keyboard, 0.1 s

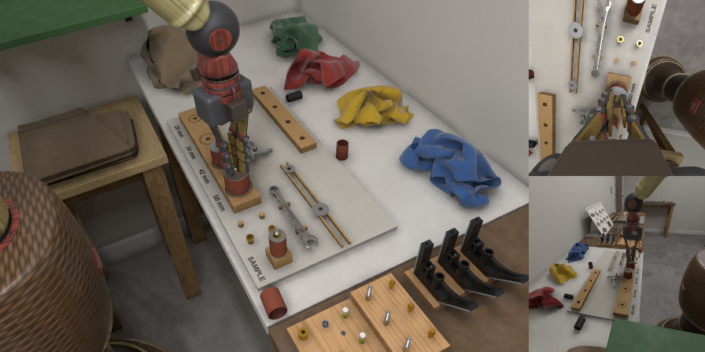R -103 604 670, 0 100 0, -78 0 -63, 11. Base. Camera 705, -5 69 72, 100 7 0

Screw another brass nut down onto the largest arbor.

> z13
